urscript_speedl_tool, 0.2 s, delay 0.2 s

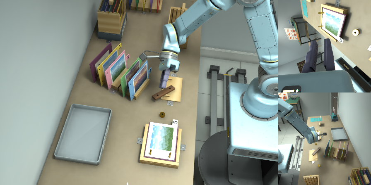R 110 901 747, -22 54 -82, -20 79 57, 15. Camera 1859, 2 78 62, 100 -3 0

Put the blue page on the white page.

speedl(in_tool([0.050, 0.040, -0.084, -0.05, 0.13, -0.74]), a=5)
rq_move(202)
